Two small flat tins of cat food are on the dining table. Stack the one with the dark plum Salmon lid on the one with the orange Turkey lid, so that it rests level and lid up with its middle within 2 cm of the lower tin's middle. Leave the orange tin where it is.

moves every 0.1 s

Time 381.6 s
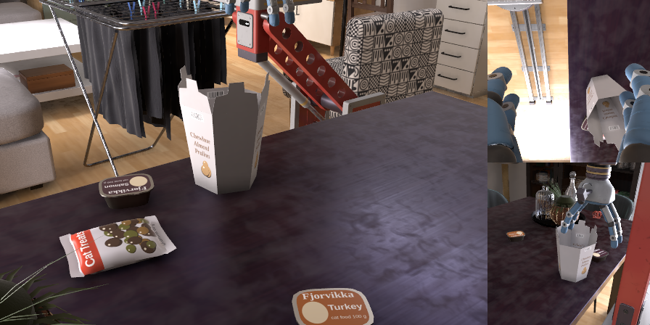C525 R504549518500600501557501418126t518426647i518574647m482574647r482426647e499408570

hold
B502500501
B507500505
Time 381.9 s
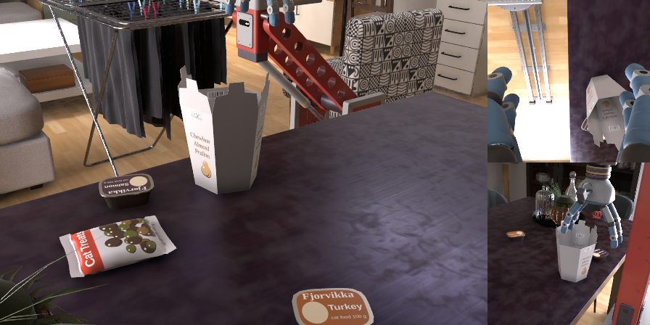C525 R504549518500600501557500418126t518426647i518574647m482574647r482426647e499408570

B514500511
B522500518
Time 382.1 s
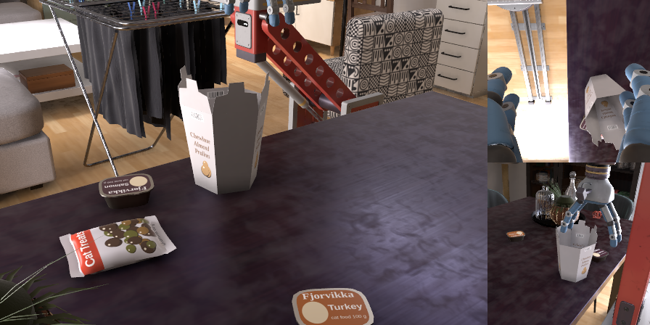C525 R504549516500600500558500419126t518426647i518574647m482574647r482426647e498408568

B529499523
B536498528
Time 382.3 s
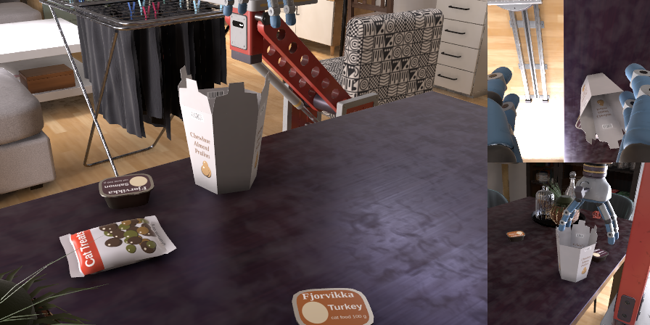C525 R504549512500600500561500421126t518426647i518574647m482574647r482426647e496408564

B543498533
B549497539
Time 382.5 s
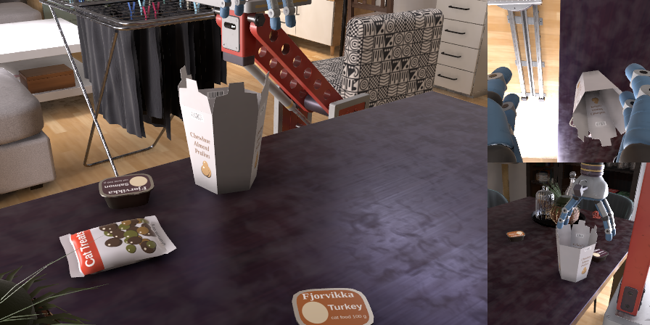C525 R503549507500600500565500424126t518426647i518574647m482574647r482426647e493408558

B555494543
B560492546
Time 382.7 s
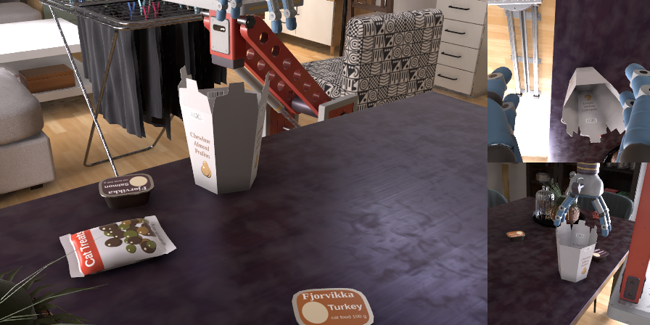C525 R502549500500600500569501428126t518426647i518574647m482574647r482426647e489408550

B564490549
B568487552
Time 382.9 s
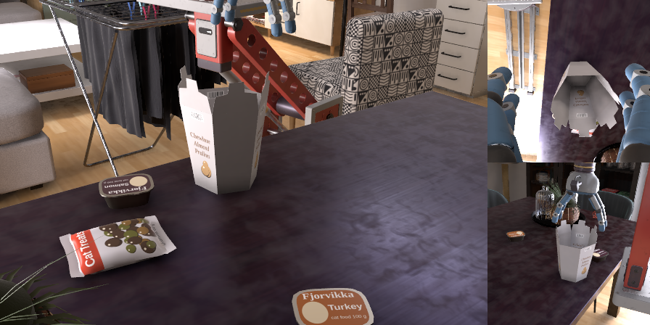C525 R500549492500600500574501433126t518426647i518574647m482574647r482426647e484408541

B570484554
B572480556
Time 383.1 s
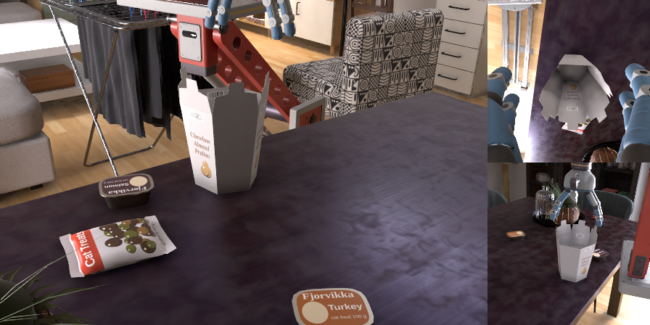C525 R499549484500600500579501438126t518426647i518574647m482574647r482426647e479408532

B573477557
B573474557
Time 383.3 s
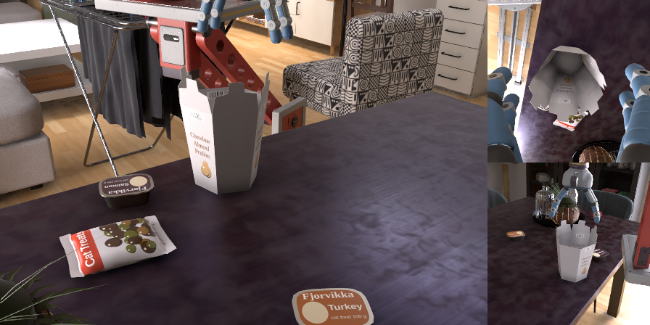C525 R496549477500600500584501445126t518426647i518574647m482574647r482426647e473408523

B571471557
B568469556
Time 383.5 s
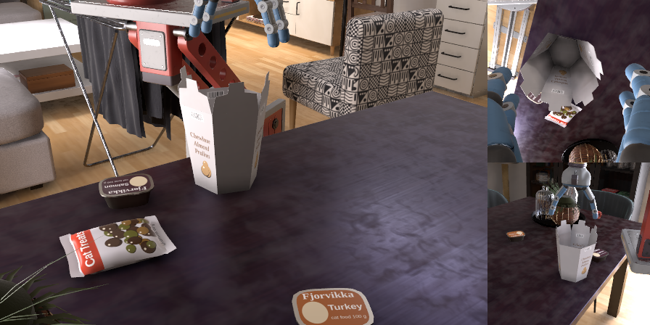C525 R494549471500600500588501452126t518426647i518574647m482574647r482426647e467408515

B565468555
B560467552
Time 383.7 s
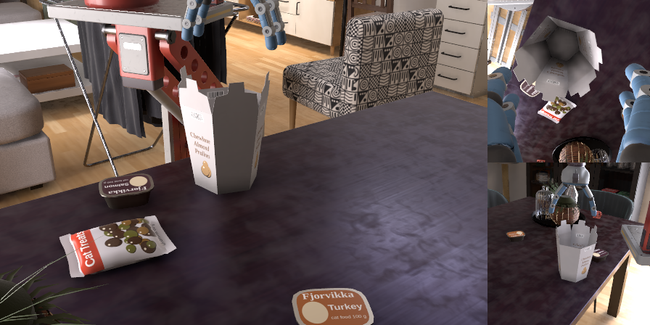C525 R492549465500600500591501459126t518426647i518574647m482574647r482426647e461408507

B555466549
B550466546
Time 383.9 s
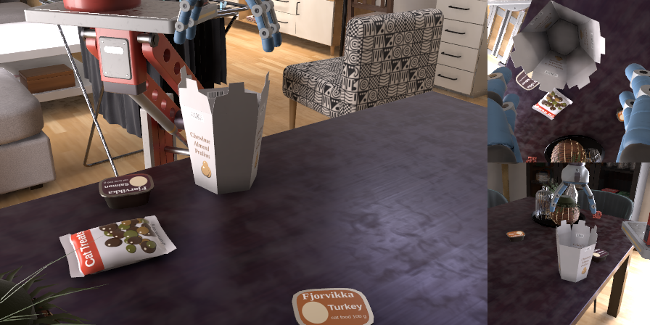C525 R490549461500600500594501466126t518426647i518574647m482574647r482426647e456408500

B545468543
B540471538
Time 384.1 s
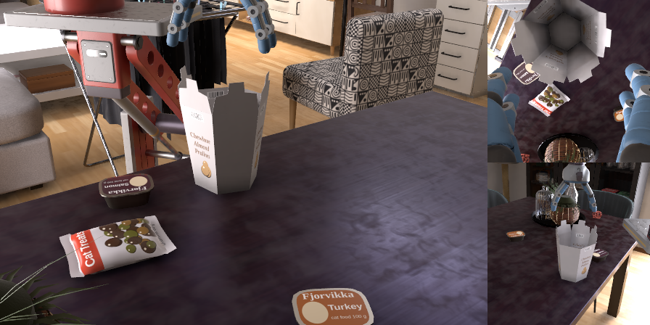C525 R488549458500600500595501470126t518426647i518574647m482574647r482426647e452408495

B534473533
B527476528
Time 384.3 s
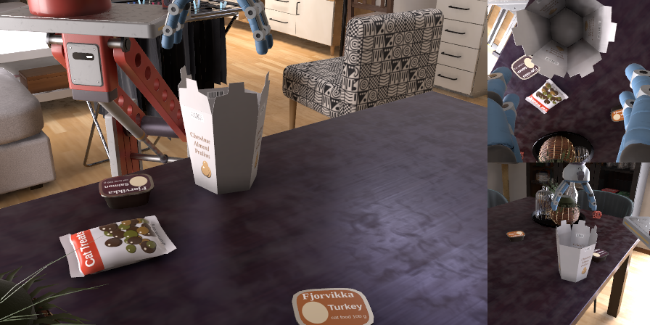C525 R486549455500600500597501476126t518426647i518574647m482574647r482426647e448408491

B521480524
B516486518
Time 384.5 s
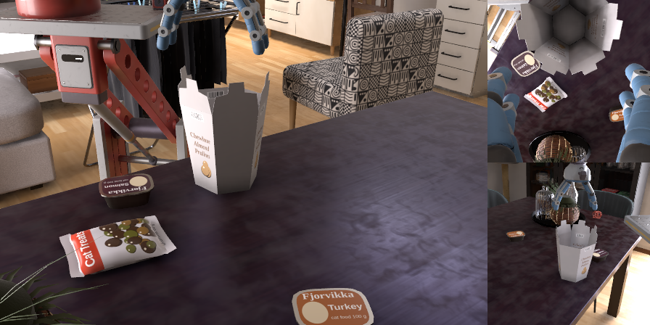C525 R485549455500600500598500480126t518426647i518574647m482574647r482426647e446408489

B511490512
B505495506
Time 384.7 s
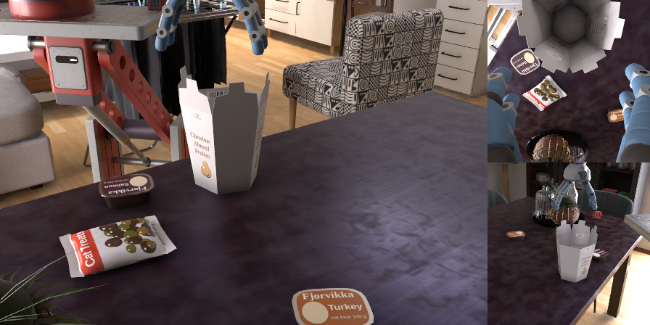C525 R485550454500600500598501482126t518426647i518574647m482574647r482426647e445408487

hold
hold
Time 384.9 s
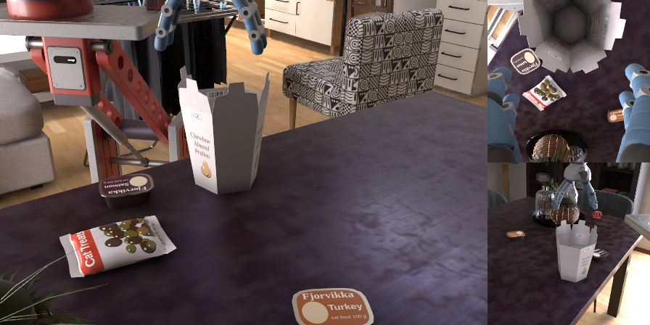C525 R485549454500600500598500482126t518426647i518574647m482574647r482426647e445408487

hold
hold
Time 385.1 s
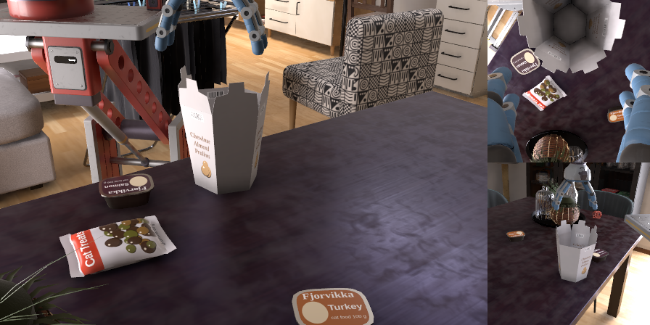C525 R485549454500600500598500482126t518426647i518574647m482574647r482426647e445408487

hold
R494501496t500502500i500498500m500498500r500502500
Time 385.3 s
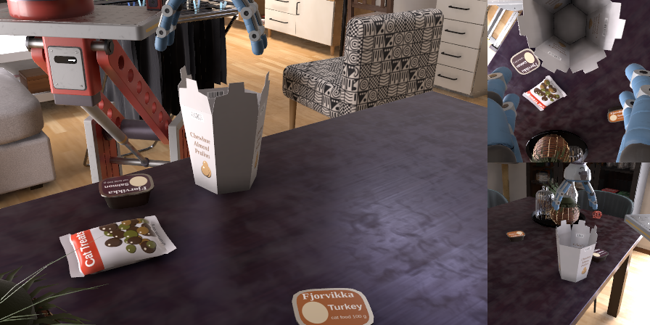C525 R485549454500600500598500482126t518426647i518574647m482574647r482426647e445408487

R486503491500499500500t500506500i500494500m500494500r500506500
R474505483500496500500t500509500i500491500m500491500r500509500
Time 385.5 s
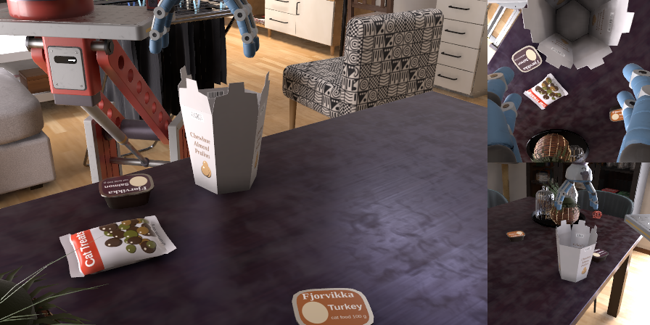C525 R481550451500600500599500483123t518430647i518569647m482569647r482431647e444408486

R466508478500493500500t500510500i500490500m500490500r500510500
R459515476500490500500t500506502i500489503m500489503r500511503
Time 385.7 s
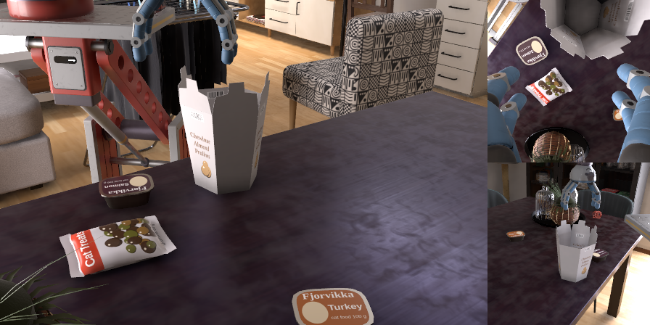C525 R473552447500600500599500489110t518437647i518563647m482563647r482437647e441408483

R458522478500488500500t500496500i500501500m500501500r500499500
R459531483500488501500t500498499i500500499m500500499r500500499
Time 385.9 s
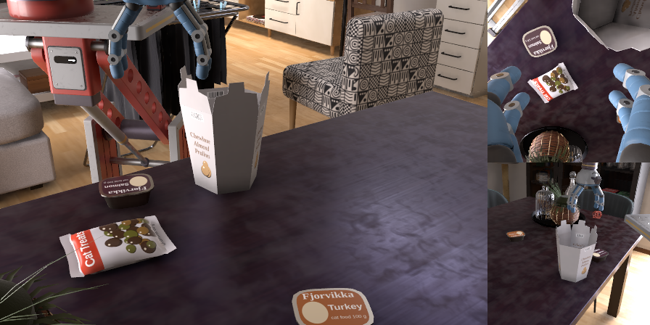C525 R465557442500600501600500498111t518435648i518561648m482561648r482439648e439409477

R463538490499488501500t500501499
R469545499499488501500t500505499i500499499m500499499r500501499
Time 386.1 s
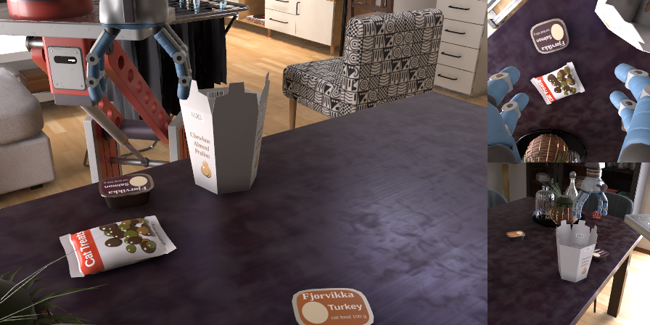C525 R457565441500600500600500506109t518437647i518561647m482561647r482439647e439413470

R475549505499488500500t500514502i500482502m500482502r500518502
R481551511500488500500t500501500i500500499m500500499r500500499
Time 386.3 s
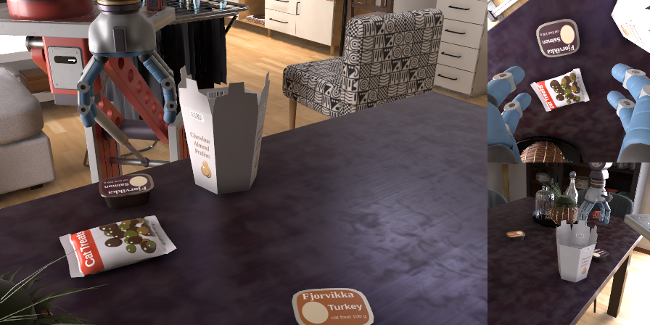C525 R453576442500600500599500515094t518444648i518554648m482554648r482446648e441419463

R484550515500488500500i500503499m500503499r500497499
R488547516500489500500t500495499
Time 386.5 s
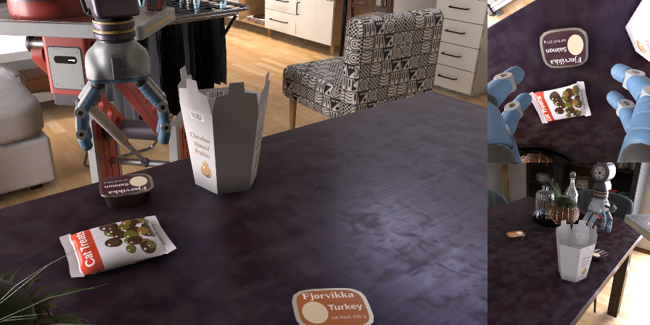C525 R450586446500600501597500523103t518440647i518559647m482559647r482441647e444427455

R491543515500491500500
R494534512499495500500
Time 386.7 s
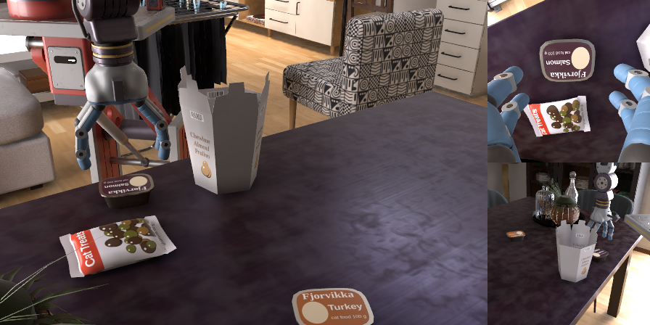C525 R448594449500600501596500529105t518439647i518560646m482560646r482440647e448435449

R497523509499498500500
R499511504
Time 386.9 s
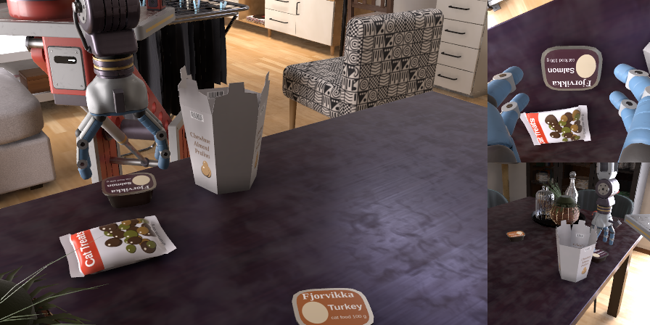C525 R448598450500600500596500529105t518439647i518561646m482561646r482439646e450441446

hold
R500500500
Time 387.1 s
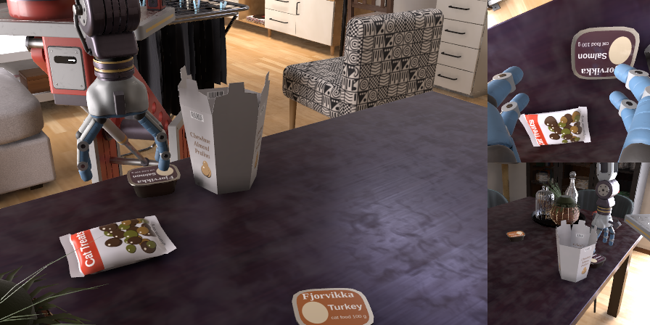C525 R448599450500600500596500530105t518439647i518561646m482561646r482439646e451442446

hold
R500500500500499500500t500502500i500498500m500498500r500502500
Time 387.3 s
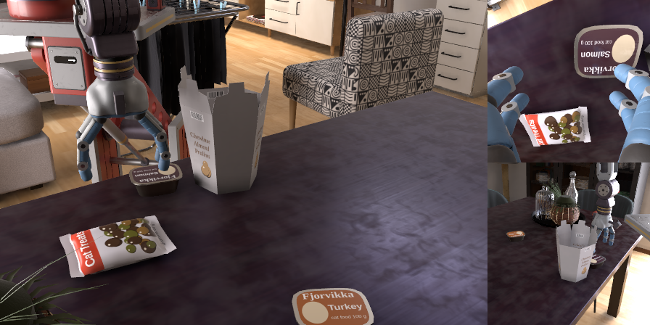C525 R448599450500600500596500530105t518440647i518561646m482561646r482439646e451442446

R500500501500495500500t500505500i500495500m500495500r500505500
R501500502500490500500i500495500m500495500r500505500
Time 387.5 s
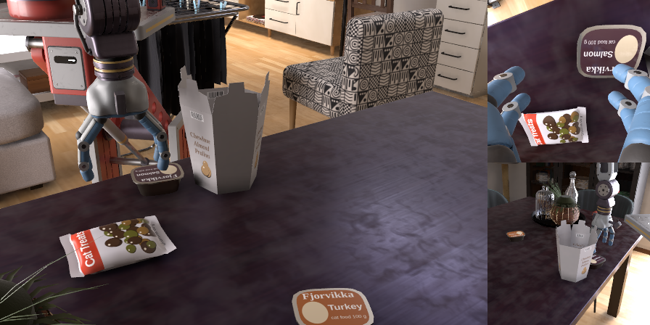C525 R448599450500600500594500534099t518443647i518558646m482558646r482442646e451442446

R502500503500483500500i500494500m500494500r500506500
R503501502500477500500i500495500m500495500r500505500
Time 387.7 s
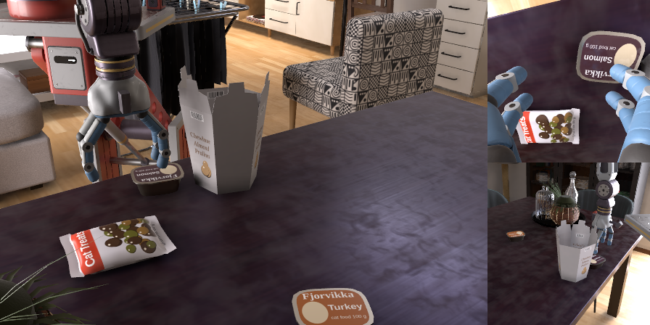C525 R448599451500600500589500546094t518444647i518555646m482555646r482445646e451442446

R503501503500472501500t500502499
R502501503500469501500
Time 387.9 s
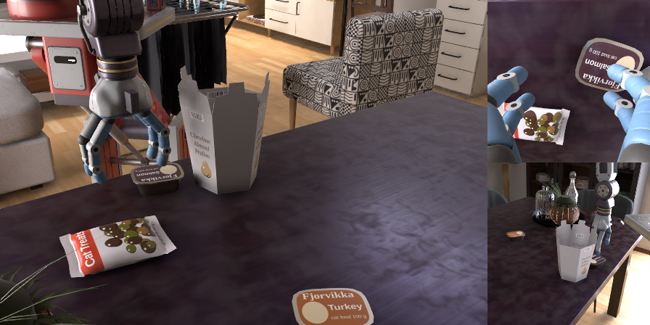C525 R449599451500600500581500559092t518445647i518553646m482553646r482447646e452442447

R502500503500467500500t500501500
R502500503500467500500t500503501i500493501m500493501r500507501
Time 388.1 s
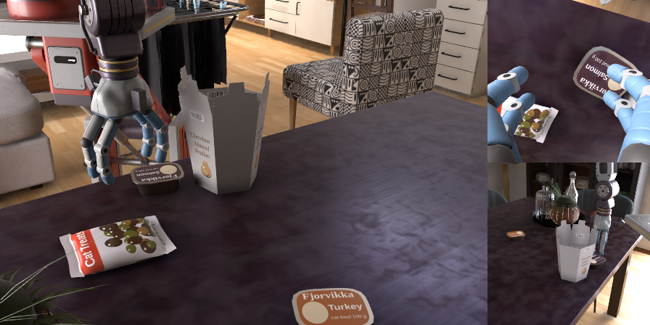C525 R449599452500600500561500580090t518446646i518552646m482552646r482448646e453442447

R503500503500468500500t500500501i500499500m500499500r500501500
R503501503500468500500t500502500i500501500m500501500r500499500
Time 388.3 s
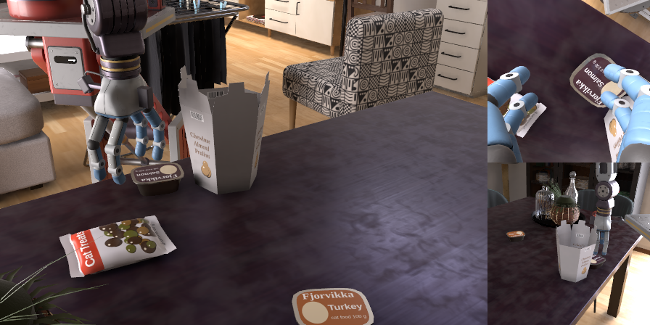C525 R450599453500600500541500591086t518447647i518549647m482549647r482451647e454442447

R503501503500468500500
R502501503500467500500
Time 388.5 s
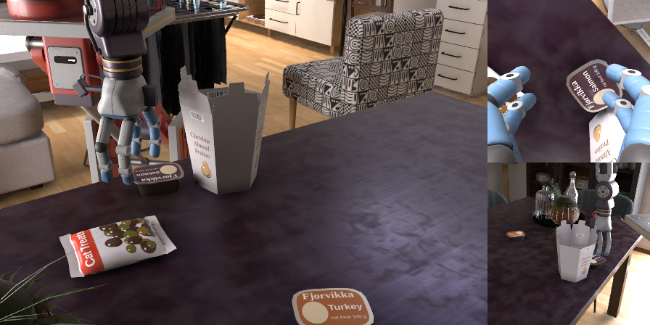C525 R450599453500600500519500598087t518448647i518551647m482551647r482449647e455442448

R502500503500467500500
R503501504500468500500
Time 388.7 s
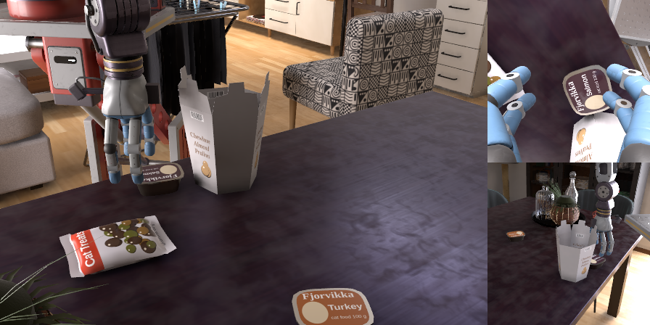C525 R451599454500600500496500600087t518449647i518552647m482552647r482448647e455442448

R507502508500472500500
R510506513500477500500
